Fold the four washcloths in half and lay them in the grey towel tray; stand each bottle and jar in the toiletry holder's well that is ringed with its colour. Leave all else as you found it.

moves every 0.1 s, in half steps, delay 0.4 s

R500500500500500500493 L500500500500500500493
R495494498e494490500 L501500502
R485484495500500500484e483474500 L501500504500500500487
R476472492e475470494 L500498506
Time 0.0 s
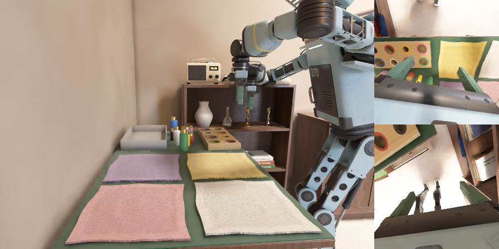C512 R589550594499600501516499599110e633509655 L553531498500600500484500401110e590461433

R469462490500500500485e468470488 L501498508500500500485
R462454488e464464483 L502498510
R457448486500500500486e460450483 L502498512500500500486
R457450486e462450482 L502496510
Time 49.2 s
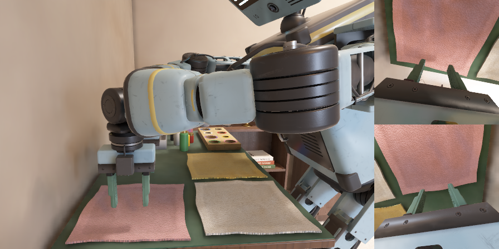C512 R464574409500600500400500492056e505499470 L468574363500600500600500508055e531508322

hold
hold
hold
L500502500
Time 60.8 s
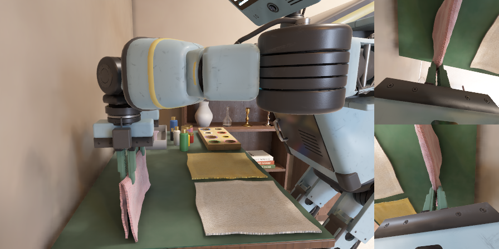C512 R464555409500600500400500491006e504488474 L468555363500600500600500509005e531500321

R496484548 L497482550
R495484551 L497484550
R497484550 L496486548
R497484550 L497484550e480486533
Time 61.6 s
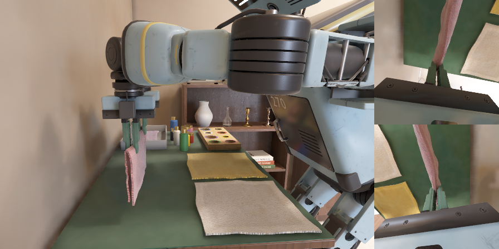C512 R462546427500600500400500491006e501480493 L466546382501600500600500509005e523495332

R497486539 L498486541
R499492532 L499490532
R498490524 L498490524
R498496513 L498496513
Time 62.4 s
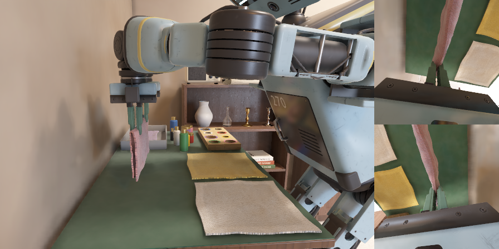C512 R461540443500600500400500491006e502476507 L465540398500600500600500509005e517492343

hold
hold
hold
hold
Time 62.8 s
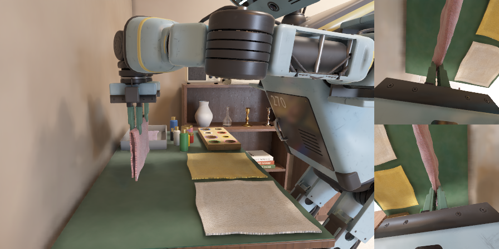C512 R461540443500600500400500491006e502476507 L465541398500600500600500509005e517492343

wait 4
B500498500
B500494499
B500490498
B501486498
B501483498
B501480497
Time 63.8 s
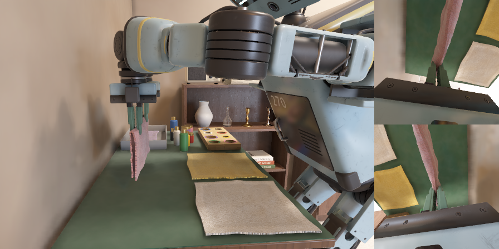C512 R461540444500600501400500491006e502476508 L465541399500600500600500509005e517492344

R500500500 B501477496
B501474496
B501471495
B501469495
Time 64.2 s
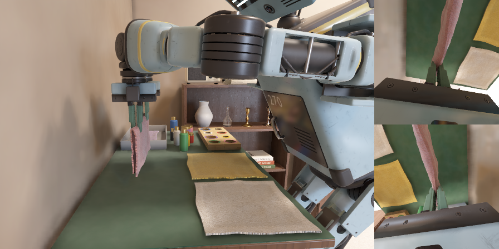C512 R460540453500600501400500492006e502476516 L463541407501600500600500508005e515492352

B501467495
B501465495
B501464494
B501463494
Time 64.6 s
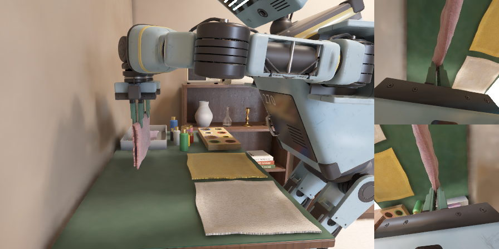C512 R459540467500600500400500494006e501476530 L461541422500600500600500506005e512492366

B501461494
B502461494
B502462494
B501462494
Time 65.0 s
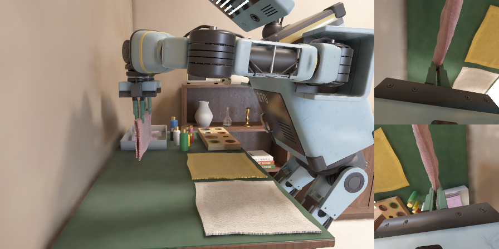C512 R458540485500600500400500495006e501476547 L459541440500600500600500505005e509492383

B501462494
B501463494
B501465494
B501467495
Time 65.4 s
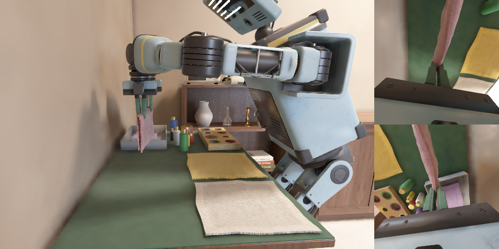C512 R456540504500600500400500497006e501476566 L457541459501600500600499503005e506492401

B502469495
B501471495
B501474496
B501476497
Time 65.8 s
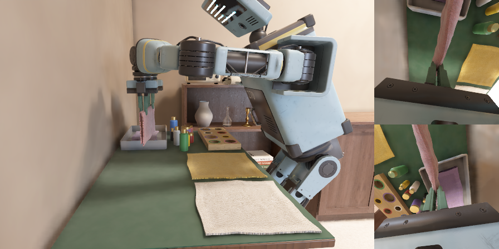C512 R456540523500600500400500499006e501476583 L456541477500600500600500501005e504492419

B501479497
B501483497
B500487498
B500490498
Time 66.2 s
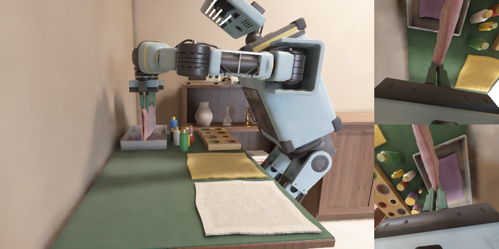C512 R455540536500600500400500500006e501476596 L455541491500600500600500500005e502492432

B500493499
hold
hold
hold
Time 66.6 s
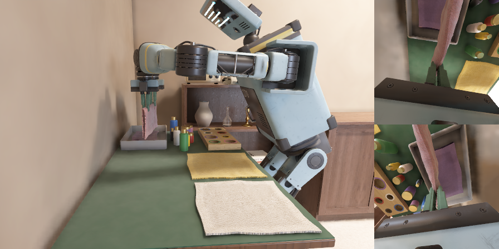C512 R455540544500600500400500501006e502476603 L454541498500600500600500499005e501492439

hold
hold
hold
hold
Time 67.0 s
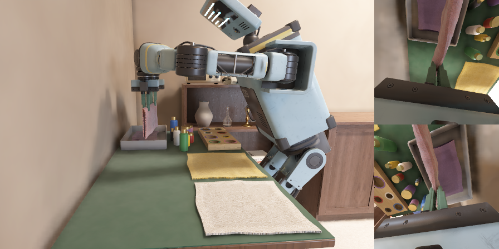C512 R455540544500600500400500501006e502476604 L454541499500600500600500499005e501492439

hold
hold
hold
hold
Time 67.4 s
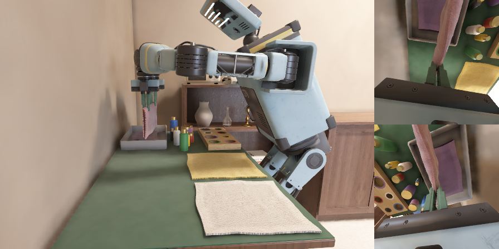C512 R455540544500600500400500501006e502476604 L454541499500600500600500499005e501492439

hold
R495502504 L495502504
R490502508501500502500 L491502510501500502500
R484504514499498504500 L488504513499498504500
R481504518499498504500 L485504516500498506500
R478506521499498504500 L481504519500498506500
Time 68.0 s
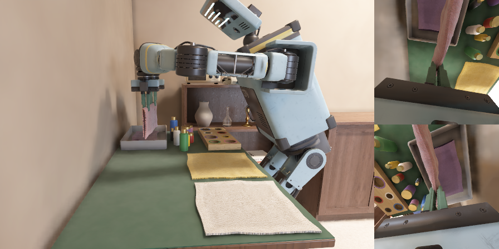C512 R455540544500600500400500501006e502476604 L454541499500600500600500499005e501492440

R475506520500498506500 L478506523500498506500
R473506520500498506500 L478506523500498506500
R474506522500498506500 L478506523500498506500
R474506522498498507500 L478506521498498507500
